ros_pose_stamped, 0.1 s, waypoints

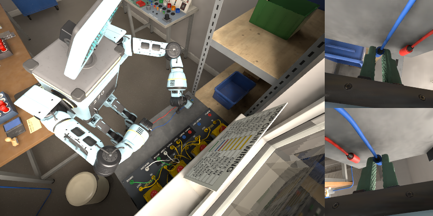R 332 -187 33, -29 -67 -68, 91 -41 3, 12. L 556 323 30, 31 66 -68, -91 41 -2, 12. Base. Camera 645 -311 983, -23 44 -87, 90 44 -1
right_pose: {position: {x: 0.3321, y: -0.1873, z: 0.0331}, orientation: {x: 0.774, y: 0.493, z: -0.327, w: 0.225}}
right_gripper: {position: 0.0123}
left_pose: {position: {x: 0.5556, y: 0.3235, z: 0.0302}, orientation: {x: -0.503, y: 0.767, z: 0.207, w: 0.340}}
left_gripper: {position: 0.0124}
base: {forward: 0.0000, left: 0.0000, turn_left: 0.000}

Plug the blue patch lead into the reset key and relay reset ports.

right_pose: {position: {x: 0.3445, y: -0.1727, z: 0.0761}, orientation: {x: 0.811, y: 0.476, z: -0.274, w: 0.203}}
right_gripper: {position: 0.0000}
left_pose: {position: {x: 0.5567, y: 0.3138, z: 0.0662}, orientation: {x: -0.553, y: 0.759, z: 0.164, w: 0.303}}
left_gripper: {position: 0.0000}
base: {forward: 0.0004, left: -0.0003, turn_left: 0.000}
